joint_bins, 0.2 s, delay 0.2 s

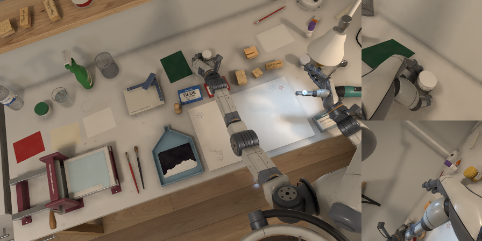R joints -12 14 -17 134 -22 -26 121, 449 -76 152, 67 74 9, 74 -67 3, 96, tips 15 -12 123, 21 106 124, 4 106 125, -13 107 122, -28 104 102. L joints 58 7 -11 30 2 -25 80, 756 197 22, 66 -50 -56, -60 -80 0, 43, tips 15 -17 124, 23 -75 125, 6 -76 125, -10 -40 66, -21 -39 59. Torso joints 434. Camera 19 380 1171, 39 1 -92, -30 -94 -14

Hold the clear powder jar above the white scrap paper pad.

128 128 128 128 128 128 128 255 128 128 128 128 128 128 128 128 128 128 128 128 128 128 128 128 128 128 128 128 128 128 62 128 128 128 128 130 128 128 128 128 128 128 128 128 128 128 128
